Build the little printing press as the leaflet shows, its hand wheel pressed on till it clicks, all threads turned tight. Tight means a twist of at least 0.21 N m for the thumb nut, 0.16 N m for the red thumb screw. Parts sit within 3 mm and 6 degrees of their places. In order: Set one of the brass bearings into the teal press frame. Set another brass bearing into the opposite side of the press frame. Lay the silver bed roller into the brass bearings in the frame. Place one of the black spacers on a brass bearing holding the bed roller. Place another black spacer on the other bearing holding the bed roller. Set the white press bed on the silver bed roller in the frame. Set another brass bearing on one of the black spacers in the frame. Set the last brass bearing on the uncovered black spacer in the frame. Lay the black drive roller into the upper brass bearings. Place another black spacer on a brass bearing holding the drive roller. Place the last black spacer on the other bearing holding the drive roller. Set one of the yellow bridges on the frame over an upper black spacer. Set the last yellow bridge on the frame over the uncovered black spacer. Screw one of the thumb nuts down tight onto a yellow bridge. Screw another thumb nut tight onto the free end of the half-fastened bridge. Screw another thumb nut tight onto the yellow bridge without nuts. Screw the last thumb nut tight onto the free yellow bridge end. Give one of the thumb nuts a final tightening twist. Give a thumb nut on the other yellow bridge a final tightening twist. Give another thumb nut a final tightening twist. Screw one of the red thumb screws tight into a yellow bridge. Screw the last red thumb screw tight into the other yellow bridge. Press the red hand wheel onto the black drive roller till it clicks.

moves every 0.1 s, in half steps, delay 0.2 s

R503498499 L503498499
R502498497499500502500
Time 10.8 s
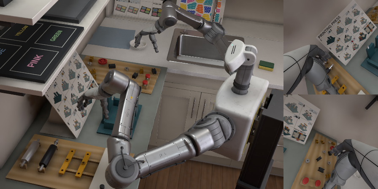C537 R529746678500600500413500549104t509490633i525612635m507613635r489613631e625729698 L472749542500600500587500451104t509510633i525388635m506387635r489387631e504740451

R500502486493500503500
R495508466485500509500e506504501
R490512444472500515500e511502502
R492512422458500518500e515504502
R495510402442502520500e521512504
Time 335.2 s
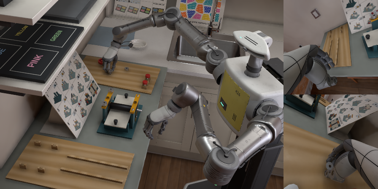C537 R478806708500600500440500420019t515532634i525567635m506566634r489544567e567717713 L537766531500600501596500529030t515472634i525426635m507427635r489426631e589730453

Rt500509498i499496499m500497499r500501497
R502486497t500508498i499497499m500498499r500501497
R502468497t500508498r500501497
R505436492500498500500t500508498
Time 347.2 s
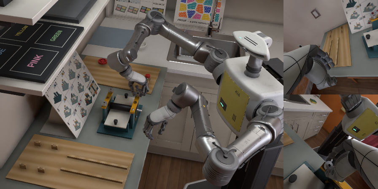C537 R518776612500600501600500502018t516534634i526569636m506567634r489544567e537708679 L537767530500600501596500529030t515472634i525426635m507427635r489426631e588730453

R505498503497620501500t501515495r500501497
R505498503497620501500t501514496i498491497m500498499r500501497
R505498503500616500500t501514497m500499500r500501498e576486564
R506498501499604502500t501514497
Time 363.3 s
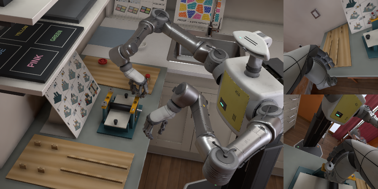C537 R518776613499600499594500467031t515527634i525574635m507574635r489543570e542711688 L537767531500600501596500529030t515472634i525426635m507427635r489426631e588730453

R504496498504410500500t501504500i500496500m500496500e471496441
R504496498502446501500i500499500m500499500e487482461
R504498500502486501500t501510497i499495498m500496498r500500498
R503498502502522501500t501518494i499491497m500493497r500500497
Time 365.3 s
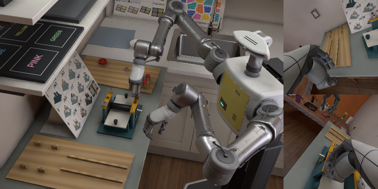C537 R518776613500600500471501404019t516533634i525569635m506567634r489546560e568706711 L537767531500600501596500529030t515472634i525426635m507427635r489426631e588730453

R504500500500420500500t500500499i500501500m500501500e451512469
R501496498500406500500t500499500
R501496498501392498500t499496501i500503500m500503500
R502496497501382498500t499497500i500503500m500503499
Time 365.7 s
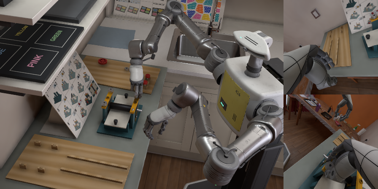C537 R519777613499600500509500400023t516532633i525571635m506569634r489545561e563706707 L537766531500600501596500529030t515472634i525426635m507427635r489426631e588730453

R503498495501380498500i500502500e412518414
R502498497501380498500t500499500m500502500r500499504
R502498497503380499500t500499500m501502501r500499506e428514408
R502500497504380500500t500502501i500497500m501499502r500499509
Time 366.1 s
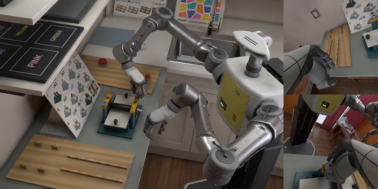C537 R519777613499600499580500440029t515528634i525574635m506572634r489545561e547710694 L537766531500600500596500529030t515472634i525426635m507427635r489426631e588730453

R500498496503380502500t501504500i500495500m501497501e451510420
R501498498503398502500t501504500m500496500e466498434
R503496499504432500500i500499500m500499500e480488452
Rt501510497i500496498m500496498r500500499
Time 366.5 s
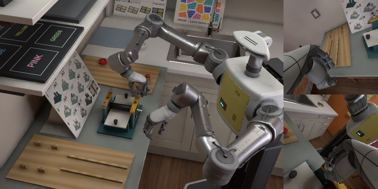C537 R519777612500600498597500525026t515530634i525571635m507572635r489544570e535712677 L537767531500600501596500529030t515472634i525426635m507427635r489426631e588730453

R502498501503508502500t502518495i499492498m500493497r500500497e500490493
R502500501501548503500t502522493i499490497m499491496r500500497
R502498504501588503500t502520493m499493497r500500497
R502498504500612500500t502520494i498489497m500492498r500500497
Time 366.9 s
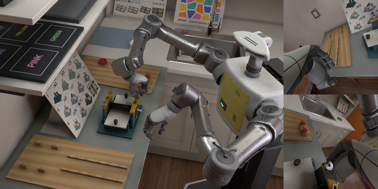C537 R519777612501600500587499549021t516532634i526570635m507568634r489544570e533710672 L537767530500600501596500529030t515472634i525426635m507427635r489426631e588730453

R504498505500620500500t502521493m500494498r500500497
R504498505500622500500t502521493r500500497
R505498503500622500500t502521493r500501497e565488581
R507498504500622500500t501520493i499491497m500495498r500501497
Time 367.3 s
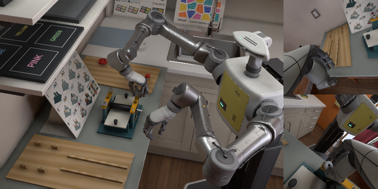C537 R518777612500600500599500489019t516533634i526569635m507566634r489544566e540709684 L537767530500600501596500529030t515472634i525426635m507427635r489426631e588730453

R508498503499622502500t501519494m500496499r500501497
R508498503497616501500t501518495r500501498e579486566
R508500503497602501500t501518495i499492498e568486550
R509500501499592502500t501518495r500501499
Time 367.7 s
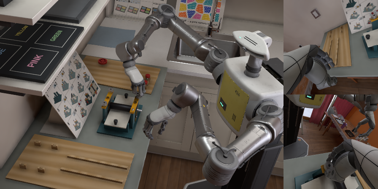C537 R518777612500600502544502410019t516533634i525569635m506566634r489545562e555706701 L537767531500600501596500529030t515472634i525426635m507427635r489426631e588730453

R509498496497572501500t500516495
R509498496497548501500t500513496i499492498m500496499
R509500496497516501500t500506498i500497499m500498499
R509500496499486502500t500501500i500501500m500500499r500500501
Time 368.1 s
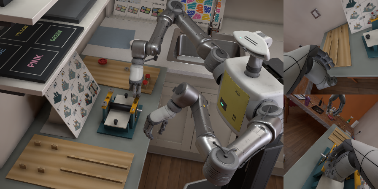C537 R518776613501600501479501402019t516533634i526569635m506567634r489546560e567705709 L537766531500600501596500529030t515472634i525426635m507427635r489426631e588730453

R508498495499480502500t500501500m500501500
Rt500500499i500502500
Rt500501499m500501500
Rt500500499i500503500m500502500
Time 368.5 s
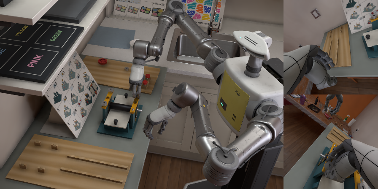C537 R519777613500600500479500402022t515531634i526570635m506568634r489546561e568705710 L537767531500600501596500529030t515472634i525426635m507427635r489426631e589730453

R504498498t500498500i500503500m500504500
R504498498500498500500
R502498501500470500500t500498500
R499498502502436501500t500499500
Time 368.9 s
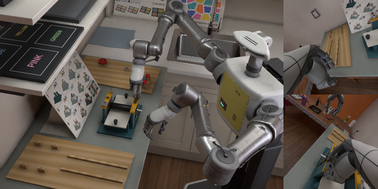C537 R519777612500600500480500402027t515529634i526573635m506571634r489546561e568705710 L537766531500600501596500529030t515472634i525426635m507427635r489426631e588730453

R501498498500414500500m500501500r500498504
R500498496501396498500r500497507
R500496496501384498500t500499500m501501500r500498507
R501496494501380498500m501501501r500499505
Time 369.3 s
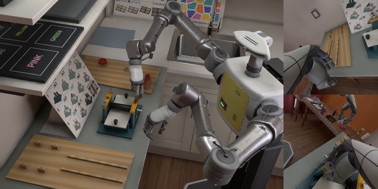C537 R519777613499600500519500402030t515528634i526574635m506573634r489546562e561706705 L537766531500600501596500529030t515472634i525426635m507427635r489426631e588730453

R503498495501380498500r500500503
R504498498501378498500r500500502e426518411
R502498497503378499500t500501500i500499500m500498500
R502498497503380499500t501503501i500496500m500495500r500500501e446510414
